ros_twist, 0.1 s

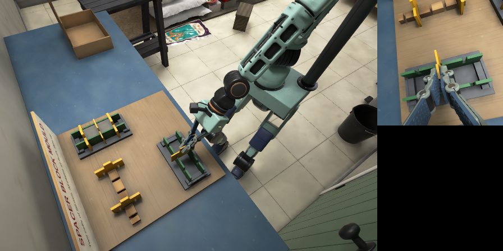R 542 0 117, 58 -10 -81, -18 -98 0, 4. Camera 799 233 798, -40 -36 -84, -72 69 5

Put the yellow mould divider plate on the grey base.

twist: {linear: {x: -0.003, y: 0.001, z: -0.046}, angular: {x: 0.00, y: 0.00, z: 0.00}}
gripper: {position: 0.000}
